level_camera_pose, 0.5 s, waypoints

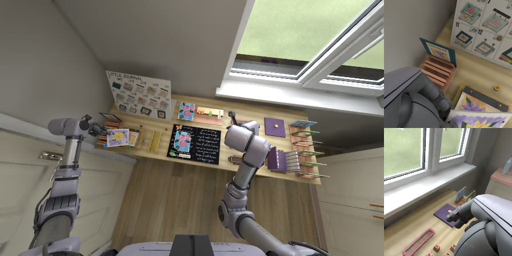R 234 571 237, -8 90 42, 98 0 17, 96, tips 15 -12 123, 26 105 124, 5 106 125, -16 106 122, -40 102 103. L -497 717 253, 52 83 -17, 58 -49 -65, 0, tips 15 -40 124, 21 -52 125, 5 -52 124, -12 -42 56, -28 -39 51. Base. Camera 1722, 0 93 37, 100 0 0
R559643309492590542598500517096t500500500i500500500m500500500r500500500l500500500 L376679313552583483558451435000t500500500i500500500m500500500r500500500l500500500 B500500500

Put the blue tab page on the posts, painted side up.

L378686311580559507557426463000t503481492i499511495m500508496r500500501l500500501
